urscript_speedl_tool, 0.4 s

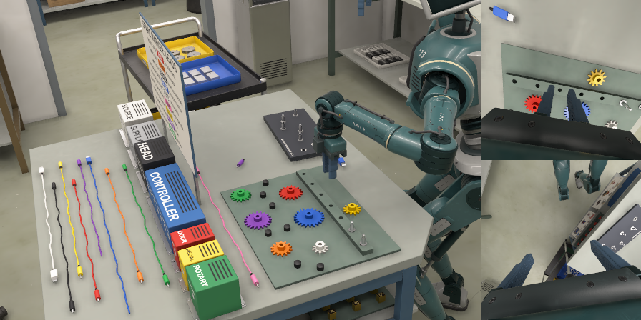R 381 635 1999, 0 100 0, -39 0 -92, 110. L 177 895 1371, 0 100 1, 31 1 -95, 26. Base. Camera 986, -4 52 85, 100 8 0

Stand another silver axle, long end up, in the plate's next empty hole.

speedl(in_tool([0.000, 0.000, 0.000, 0.00, 0.00, 0.00]), a=5) # right
rq_move(0) # right
speedl(in_tool([-0.032, 0.236, -0.001, 0.00, 0.00, 0.00]), a=5) # left
rq_move(195) # left
set_base([0.000, 0.000, 0.000])
